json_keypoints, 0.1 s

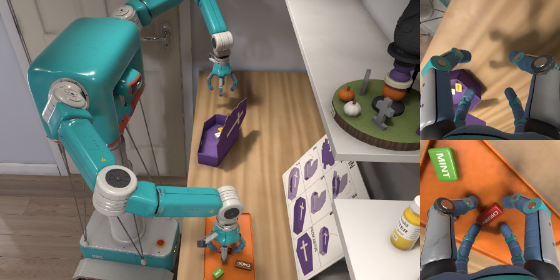R 518 -427 19, 0 0 -100, -3 100 0, 48, tips 0 -30 123, 31 0 123, 0 31 123, -30 0 123. L 420 276 119, 1 0 -100, -2 100 0, 70, tips 0 42 123, 41 0 124, 0 -42 123, -42 0 123. Base. Camera 558 -1050 998, -10 74 -66, 99 14 1
{"right": {"points": [518.5, -426.8, 138.8, 519.4, -460.8, 18.8, 517.6, -393.0, 18.7], "thumb": [0.0, -30.4, 123.1], "index": [30.8, 0.0, 122.9], "middle": [0.0, 30.8, 122.9], "ring": [-30.4, 0.0, 122.8]}, "left": {"points": [418.6, 275.7, 239.2, 419.3, 321.0, 119.3, 421.5, 231.0, 119.1], "thumb": [0.0, 41.6, 123.5], "index": [41.5, 0.0, 123.6], "middle": [0.0, -41.8, 123.1], "ring": [-42.2, 0.0, 123.2]}, "base": [0.0, 0.0, 0.000]}

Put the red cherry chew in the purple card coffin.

{"right": {"points": [518.3, -426.7, 139.2, 519.1, -456.4, 19.2, 517.5, -397.3, 19.1], "thumb": [0.0, -25.4, 123.1], "index": [25.8, 0.0, 122.9], "middle": [0.0, 26.8, 122.9], "ring": [-26.4, 0.0, 122.8]}, "left": {"points": [418.5, 275.8, 239.2, 419.2, 321.2, 119.3, 421.4, 230.9, 119.1], "index": [41.4, 0.0, 123.7], "middle": [0.0, -42.2, 123.1], "ring": [-42.2, 0.0, 123.1]}}
